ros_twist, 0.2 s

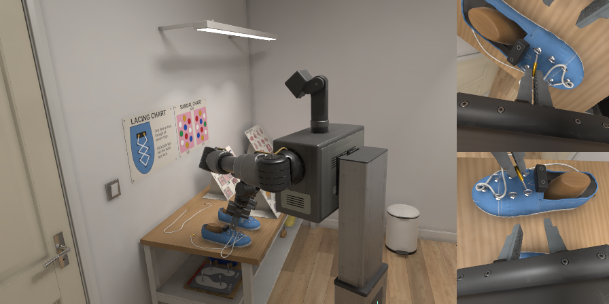R 543 -58 87, 8 62 -78, 87 34 36, 36. L 497 32 95, 29 19 -94, -74 -57 -35, 5. Base. Camera -529 1066 852, 68 -69 -25, -72 -69 -7

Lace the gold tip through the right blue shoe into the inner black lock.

right_twist: {linear: {x: -0.001, y: 0.003, z: -0.001}, angular: {x: 0.00, y: 0.00, z: 0.00}}
right_gripper: {position: 0.009}
left_twist: {linear: {x: 0.021, y: 0.022, z: -0.023}, angular: {x: 0.00, y: 0.00, z: -0.46}}
left_gripper: {position: 0.000}
cmd_vel: {linear: {x: 0.000, y: 0.000}, angular: {z: 0.00}}
